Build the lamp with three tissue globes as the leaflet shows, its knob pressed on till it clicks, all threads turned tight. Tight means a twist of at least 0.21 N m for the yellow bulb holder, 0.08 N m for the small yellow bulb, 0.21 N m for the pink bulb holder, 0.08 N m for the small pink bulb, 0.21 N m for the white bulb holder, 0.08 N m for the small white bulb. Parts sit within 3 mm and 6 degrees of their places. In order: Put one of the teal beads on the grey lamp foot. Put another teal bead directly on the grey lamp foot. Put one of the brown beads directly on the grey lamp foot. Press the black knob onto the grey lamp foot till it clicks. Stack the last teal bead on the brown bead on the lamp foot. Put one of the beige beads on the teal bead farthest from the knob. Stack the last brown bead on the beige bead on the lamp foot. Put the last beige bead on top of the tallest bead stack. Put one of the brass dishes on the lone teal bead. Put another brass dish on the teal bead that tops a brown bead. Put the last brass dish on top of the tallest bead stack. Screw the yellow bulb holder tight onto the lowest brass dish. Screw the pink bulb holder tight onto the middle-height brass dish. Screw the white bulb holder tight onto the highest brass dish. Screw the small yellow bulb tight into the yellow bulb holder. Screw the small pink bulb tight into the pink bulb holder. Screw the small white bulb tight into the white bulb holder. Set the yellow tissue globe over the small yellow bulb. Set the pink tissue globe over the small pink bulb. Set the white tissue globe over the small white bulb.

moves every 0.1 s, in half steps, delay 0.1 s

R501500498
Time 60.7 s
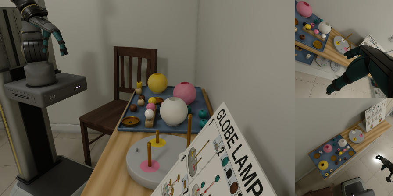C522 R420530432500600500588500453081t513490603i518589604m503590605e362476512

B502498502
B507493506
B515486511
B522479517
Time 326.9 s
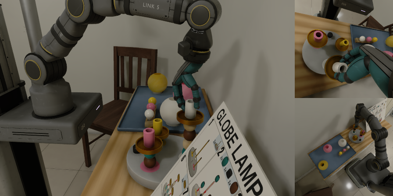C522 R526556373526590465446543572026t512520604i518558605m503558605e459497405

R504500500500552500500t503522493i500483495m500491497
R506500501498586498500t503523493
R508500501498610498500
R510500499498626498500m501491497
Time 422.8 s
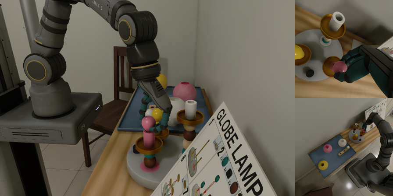C522 R500562364470590532562544435025t513520605i518558606m504556605e443482417

R492500499500634500500
R492500501500632502500
R494498501500622502500
R496498504500608502500e525512527
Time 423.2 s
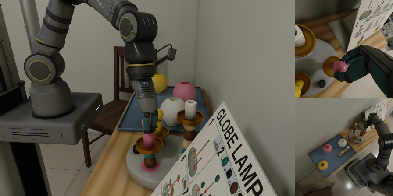C522 R499562364503590544495544410025t513520605i518558606m503556605e445483421

R496498504500594502500
R496498504500582502500
R498500504500570500500t506515496i498488497
R498500504500560500500
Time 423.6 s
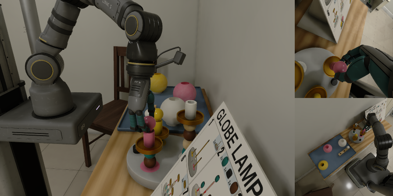C522 R499562364526590535447544428025t511520604i519558606m504557605e449485424

R498498504500550500500
R498498504500542502500t508515496
R500498504502528502500
hold
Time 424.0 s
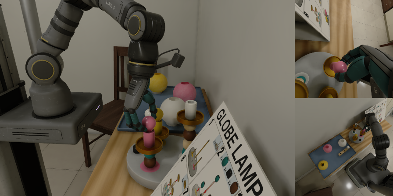C522 R499562364535590525428543446025t511520604i518558606m504557605e451486426

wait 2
R502500500500500500500t507511498i499490498m500495499
Rt503504499i500497499m500498499
Rt500499500i500501500m500501500
Rt500499500i500501500m500501500
Rt500498500i500501500m500502500
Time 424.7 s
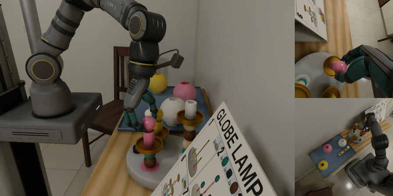C522 R499562365536590524426543449028t510519604i518560606m503559606e451486426

R498496498t500498500i500502500m500502500
R493480493t501495500i500506500m500506500
R485460490t501490500i499510499m500510500
R485438490500492502500t502492500i500507499
R488422497499486506500
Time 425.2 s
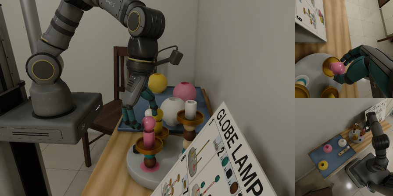C522 R498558364536590524426543449043t511512604i518568606m503567606e448485425

R495410513499476510500
R498410534498472514500
R505428565498466514500
R510454590498462516500
